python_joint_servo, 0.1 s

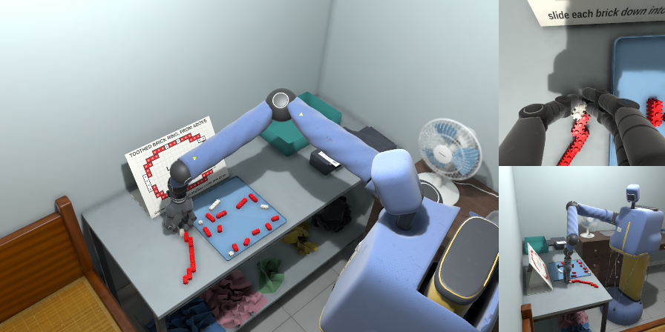R joints 107 3 -125 81 -58 20 -82, 851 94 805, 4 1 -100, -32 -95 -2, 8, tips 0 -16 177, 15 9 178, -15 18 179. Torso joints 595. Base. Camera -61 921 2320, 41 -59 -69, -80 -60 3
arm.servo_j([1.876, 0.057, -2.180, 1.419, -1.009, 0.343, -1.433])
arm.gripper.move(0.008)
arm.move_thumb(0.000, -0.016, 0.177)
arm.move_index(0.015, 0.009, 0.178)
arm.move_middle(-0.015, 0.018, 0.179)
torso.move(0.595)
base.move(0.000, 0.000, 0.000)

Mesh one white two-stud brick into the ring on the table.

arm.servo_j([1.871, 0.057, -2.174, 1.415, -1.015, 0.339, -1.404])
arm.gripper.move(0.005)
arm.move_thumb(0.000, -0.015, 0.177)
arm.move_index(0.015, 0.010, 0.177)
arm.move_middle(-0.015, 0.016, 0.178)
